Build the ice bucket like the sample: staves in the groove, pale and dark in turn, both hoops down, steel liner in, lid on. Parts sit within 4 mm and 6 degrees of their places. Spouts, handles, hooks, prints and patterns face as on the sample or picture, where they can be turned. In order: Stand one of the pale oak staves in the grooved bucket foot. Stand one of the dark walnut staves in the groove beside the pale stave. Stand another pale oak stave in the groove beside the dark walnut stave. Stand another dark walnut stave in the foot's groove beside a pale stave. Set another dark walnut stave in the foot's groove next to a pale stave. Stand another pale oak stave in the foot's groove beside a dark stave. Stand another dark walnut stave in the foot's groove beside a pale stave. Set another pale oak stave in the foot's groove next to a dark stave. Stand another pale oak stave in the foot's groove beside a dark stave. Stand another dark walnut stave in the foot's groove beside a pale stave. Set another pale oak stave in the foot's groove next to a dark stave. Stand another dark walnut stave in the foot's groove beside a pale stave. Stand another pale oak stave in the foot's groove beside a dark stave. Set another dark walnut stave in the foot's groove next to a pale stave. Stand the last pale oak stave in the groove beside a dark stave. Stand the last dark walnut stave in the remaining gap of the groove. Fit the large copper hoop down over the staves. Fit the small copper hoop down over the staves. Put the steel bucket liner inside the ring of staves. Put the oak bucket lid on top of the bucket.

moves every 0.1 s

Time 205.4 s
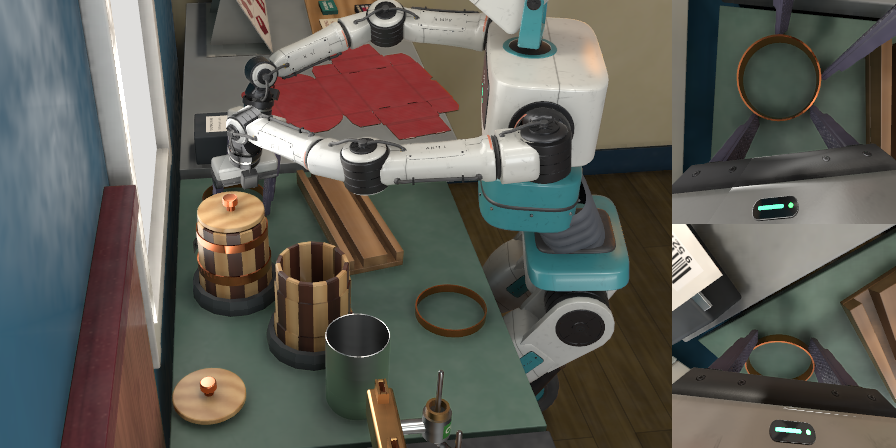C535 R452777687488597478587500451095e529693726 L450777658491597523593500537095e514706595

R502477496 L501476504e498486497
R505470496 L504470504e498482493
R514468498 L514468506
R526472500 L525471508
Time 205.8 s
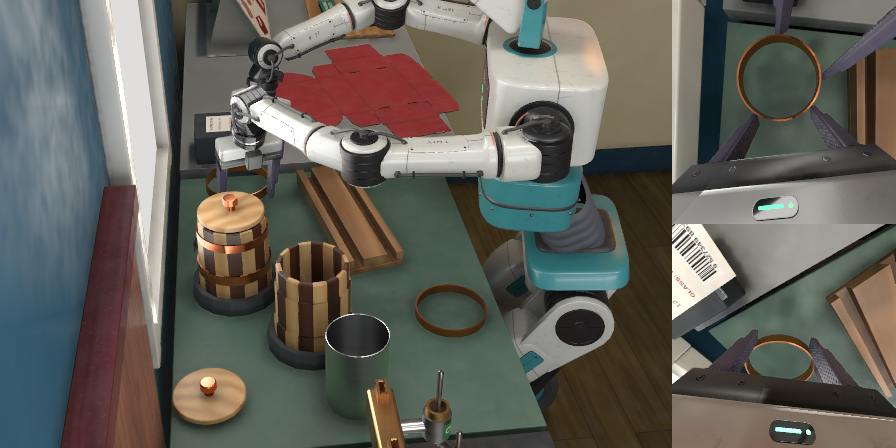C535 R456764687487597479587501451095e531685731 L454765659490597523593500537095e513700591

R537481503 L537480511
R546490504e522472537 L545489513
R551495505 L550494514
R552496504 L551495513e502495483
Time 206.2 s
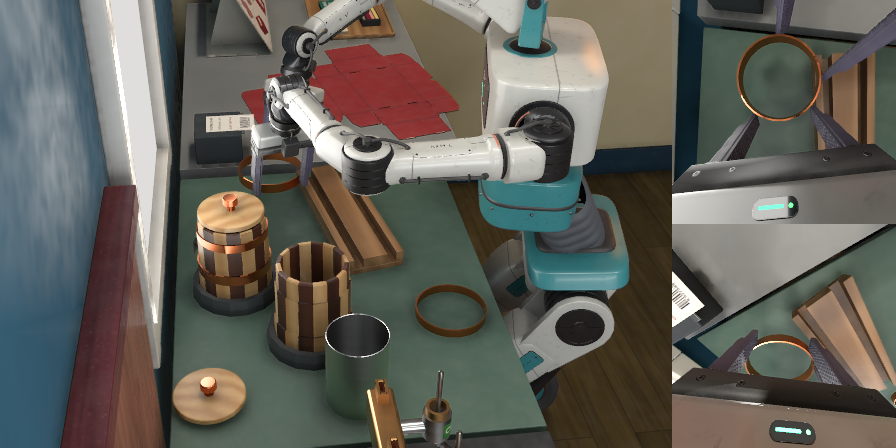C535 R475761691487597479587501451095e540673746 L474761663490597523593501537095e513697581

R552496504 L551496513
R551496504 L550496513
R548497504e525496528 L546496513
R542497503e522501525 L541496512
